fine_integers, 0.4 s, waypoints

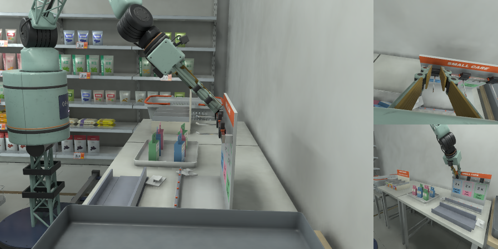R 839 -627 277, 72 0 -70, 0 -100 0, 28. Base. Camera 780 -1722 458, -2 97 -22, 100 2 2
83898,-62727,27693,-28936,63,-12227,2849,0,0,0

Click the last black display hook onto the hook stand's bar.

84132,-62785,25961,-29022,70,-11980,1877,1,-3,1
